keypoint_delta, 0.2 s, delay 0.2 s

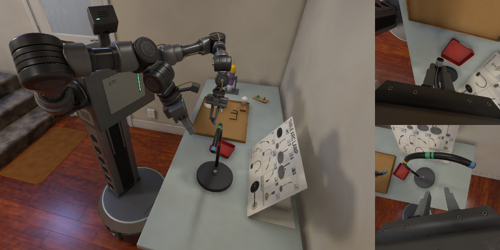R 12 461 572, 45 89 -3, 14 -10 -98, 34. L 142 683 933, -18 93 -32, 95 7 -31, 15. Base. Camera 863, 0 62 79, 100 0 0

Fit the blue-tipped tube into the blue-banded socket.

R474535495535477513493507516 L451474412469468452496467437 B500500500
